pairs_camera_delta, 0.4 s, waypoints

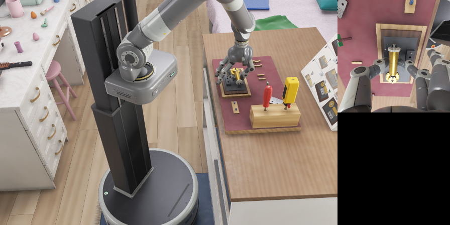R 332 -174 1592, 6 73 68, -100 5 3, 17, tips 0 -22 175, 30 95 176, 0 18 177, -30 95 176. Base. Camera 1066, -6 -73 -68

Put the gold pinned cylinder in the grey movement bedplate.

position x=+0 y=+4 z=+4 grip=-14 thumb thumb_x=+0 thumb_y=+18 thumb_z=-7 index index_x=+0 index_y=+0 index_z=+0 middle middle_x=+0 middle_y=-29 middle_z=-13 ring ring_x=+0 ring_y=+0 ring_z=+0
